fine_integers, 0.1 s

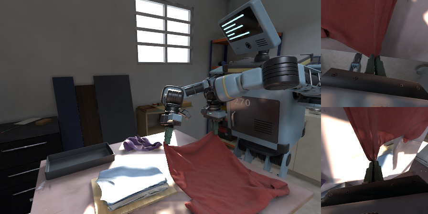R 577 -103 1017, 38 24 -89, 5 96 28, 3. L 291 -73 1007, -9 4 -100, -11 -99 -3, 4. Base. Camera 976 456 1330, -53 -82 -22, -83 55 -2
57749,-10339,101655,1447,27343,3796,303,29089,-7264,100683,-31007,1750,1392,400,0,0,0

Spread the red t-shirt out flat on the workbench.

57508,-12758,99112,1701,27731,3895,537,28811,-9674,98216,-31396,1813,1729,101,8,6,1
